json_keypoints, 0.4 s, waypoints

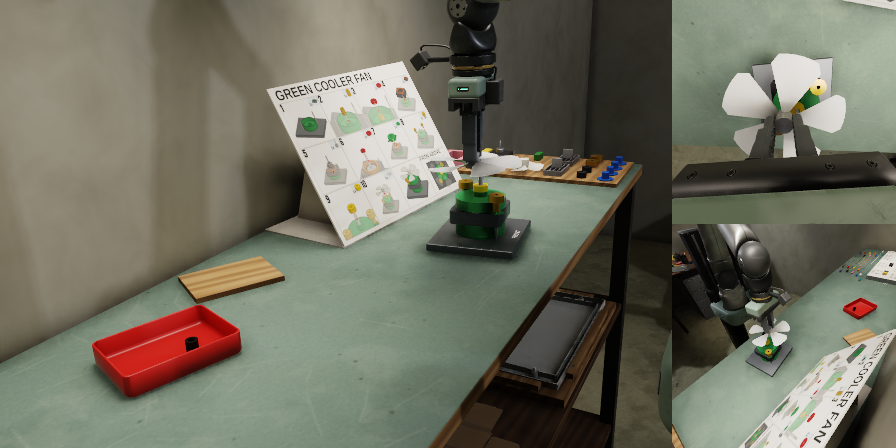R 467 -128 158, 0 0 -100, 13 -99 0, 20. Base. Camera 79 846 404, 53 -78 -33, -84 -54 -7
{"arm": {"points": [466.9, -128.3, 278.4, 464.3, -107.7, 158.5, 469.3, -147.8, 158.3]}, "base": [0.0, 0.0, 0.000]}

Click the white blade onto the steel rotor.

{"arm": {"points": [460.8, -148.6, 264.1, 459.5, -138.6, 144.1, 461.9, -158.4, 144.1]}, "base": [0.0, -0.2, 0.000]}
